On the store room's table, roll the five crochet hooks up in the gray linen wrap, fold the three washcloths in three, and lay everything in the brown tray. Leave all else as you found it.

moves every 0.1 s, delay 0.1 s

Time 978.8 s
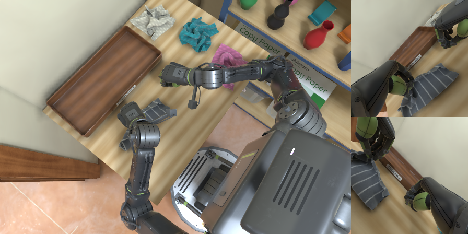C576 R492714340474596510410473535000t514543624i522552626m504550625r487550622l472553609e595700349 L467708307496600506558507419000t516456622i521443625m504447624r487449621l472447610e469708225

L497499502499498500500e494493501
L495499503499498499500e493492502
L494500503499498499500e493492502
L493500503499497499500e492492502
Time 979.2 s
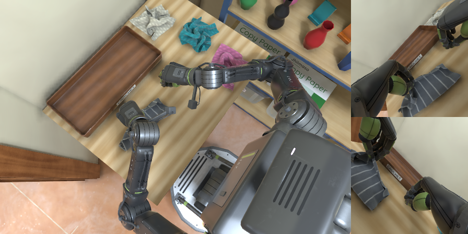C576 R492714340474596510410473535000t514543624i522552626m504550625r487550622l472553609e595700349 L465708308496600505559506420000t516456622i521443625m504447624r487449621l472447610e468706225

L493500504499497499500e493491503
L493501505499497499500e493492503
L492502505499496499500e494492503
L492503505e494492502
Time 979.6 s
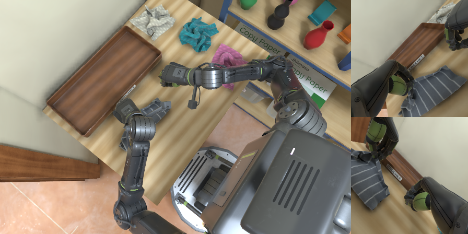C576 R492714340474596510410473535000t514543624i522552626m504550625r487550622l472553609e595700349 L462709311498600502563503423000t516456622i521443625m504447624r487449621l472447610e464702227

L493504504499497499500e494493501
L493506504499497499500e495494501
L494507504499498499500e496495501
L495507504499498499500e496495501
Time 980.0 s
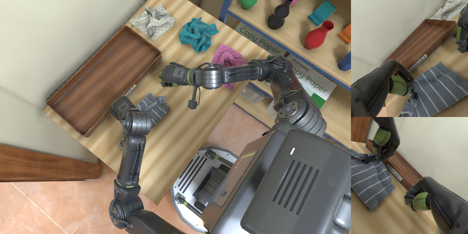C576 R492714340474596510410473535000t514543624i522552626m504550625r487550622l472553609e595700349 L459711313499600501566501425000t516456622i521443625m504447624r487449621l472447610e462699227

L495507503499498499500e496495501
L496507502499499499500e496494500
L496507502499499498500e496495500
L497507501499499498500e498497501
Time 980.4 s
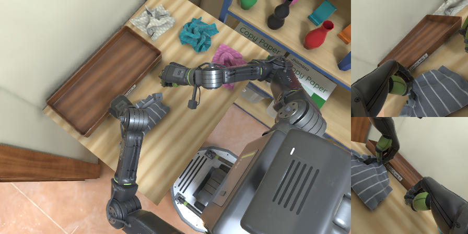C576 R492714340474596510410473535000t514543624i522552626m504550625r487550622l472553609e595700349 L457715315501600498568498427000t516456622i521443625m504447624r487449621l472447610e460697227

L498506500
L499504500499500499500
L499504500499500499500
hold
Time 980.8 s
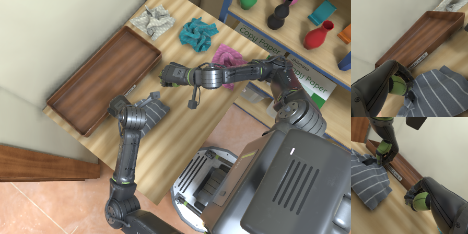C576 R492714340474596510410473535000t514543624i522552626m504550625r487550622l472553609e595700349 L456718315503600496569495428000t516456622i521443625m504447624r487449621l472447610e460697228

L500500499
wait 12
Rt501505499
hold
hold
Rt501504498
hold
hold
hold
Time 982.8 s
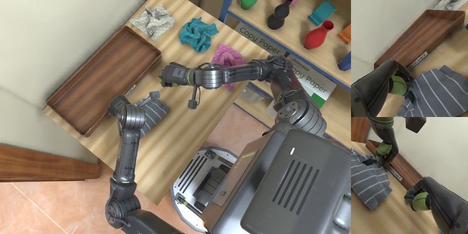C576 R492714340474596510410473535000t515543624i522552626m504550625r487550622l472553609e595700349 L456718315503600496569495428000t516456622i521443625m504447624r487449621l472447610e460697228

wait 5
L501501500499500499500
L501503501
L501505501498500498500
L500506501498500498500
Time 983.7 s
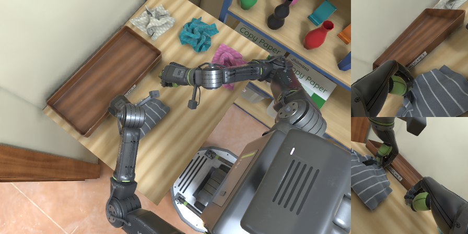C576 R492714340474596510410473535000t515543624i522552626m504550625r487550622l472553609e595700349 L456720316505600495569493428000t516456622i521443625m504447624r487449621l472447610e460697228

L500506501497500498500
Rt500504499 L501507500497500497500
L502507500497500497500
L503507500498500497500
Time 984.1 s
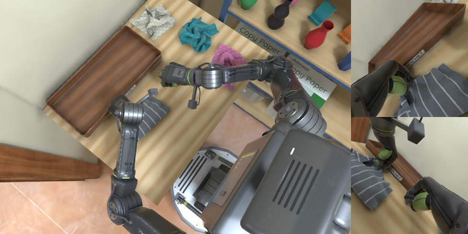C576 R492714340474596510410473535000t514543624i522552626m504550625r487550622l472553609e595700349 L457723317509599490568487428000t516456622i521443625m504447624r487449621l472447610e461697230

L503505499498500498500
L502504498498500498500
hold
hold
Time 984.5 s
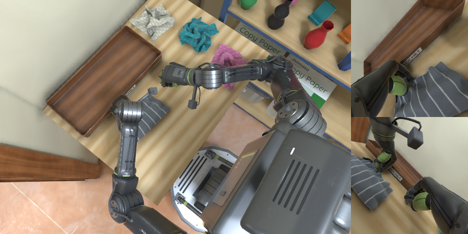C576 R492714340474596510410473535000t514543624i522552626m504550625r487550622l472553609e595700349 L458726317512598487568482429000t516456622i521443625m504447624r487449621l472447610e462697231

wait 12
L500499499
hold
hold
hold
hold
hold
hold
hold
hold
hold
hold
hold
L499499499
Lt500497499i500505499m500501500r500499500l500499500
L499498500t500505501i499500500m500496501r500494501l500494500
L498498500501500501500t499510502i500497500m500494501r500492500l500493500
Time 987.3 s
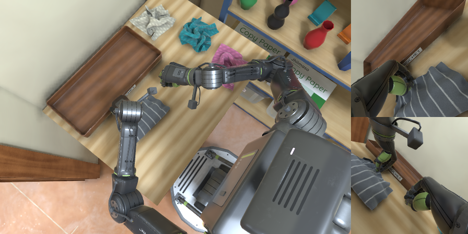C576 R492714340474596510410473535000t514543624i522552626m504550625r487550622l472553609e595700349 L457726317512598487568483428000t516456622i521444625m504447624r487448621l472446610e462697231

L498498500t499512502i500494500m500492501r500491500l500491500
L499497500501500501500r500494500l500493500
L499495500502500502500t500506501i500496501m500496501r500495500l501495500
L499493500m500498500
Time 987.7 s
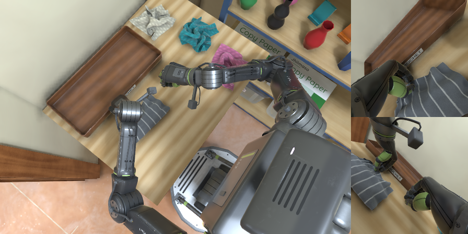C576 R492714340474596510410473535000t514543624i522552626m504550625r487550622l472553609e595700349 L457725317511599488568484428013t515467624i521439625m504439625r487439621l472437610e462697232

L499493499501500501500i500498500m500498500r500498500l500498500
L499492499501500501500
L500493499501500501500t500501500i500498500m500498500r500498500l500498500
R500497498t501502499i500499499m500501499r500502500l500501500 L500492498502500501500
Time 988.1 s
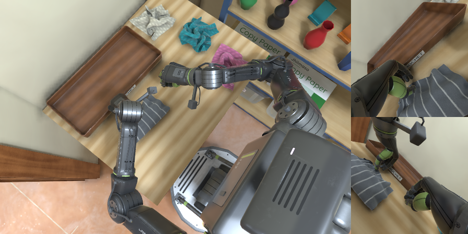C576 R492714340474596510410473535000t514543624i522552626m504550625r487550622l472553609e595700349 L456722318508599490568487428019t515470624i521436625m504436625r487436621l472434610e462696231

R500496497500501499500t500497500i500503500m500504500r500505500l500505500 L500491496502500502500t500502500i500498500m500498500r500498500l500498500
R499495497500501498500t500493500i500506500m500507500r500507500 L500489494503500502500
R498495496499501498500t500492500i500506500m500507500r500507500l500506500 L501487494503500502500t500503500i500497500m500497500r500498500l500497500
R498494496499501498500t500493500i499506500m500506500r500505500l500505500 L501486493503500503500i500498500
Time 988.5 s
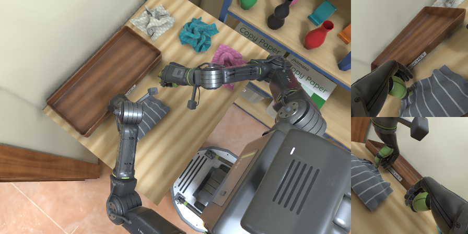C576 R492713340476597510410474536000t514540624i522554626m504554625r487555622l473557609e593700349 L456719317506600493568491428022t515471624i521435625m504435625r487434621l472432610e461696230

R499494496499501497500t500494500i499506500m500506500r500506500l500507500 L500485492503500503500t500504500i500497500m500497500r500497500l500497500
R499494496499501497500t501497501i499504500l500505500 L500486491503500503500m500498500
R498494495499502498500t501495501i500505500m500505501r500505500l500506500 L500487491503500503500t500504500i500496500m500496500r500496500l500496500
R498495494499502498500m500503500 L500489489502500502500m500497500
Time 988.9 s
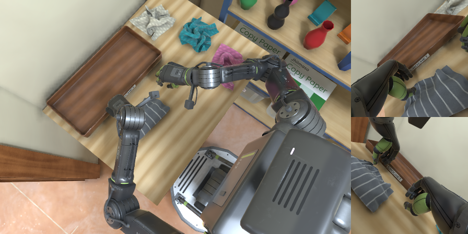C576 R492711338480598509410478538014t514532624i521561625m504561625r487562622l473564609e589700350 L456713314502600498569497427029t515475624i521431625m504431625r487431621l472429610e459696227

R498495494499501497500t500495500i500505500m500505500r500505500l500505500 L500490488501500501500t500504500i500496500m500496500r500496500l500496500
R497495494499501497500 L500492487501500501500
R497495494499502497500t500496500i500504500m500505500r500505500l500504500 L499493486501500501500t501504500i500496500m500496500r500496500l500496500
R498495494499502497500t500496500i500504500m500504500r500504500l500504500 L499493484501499501500
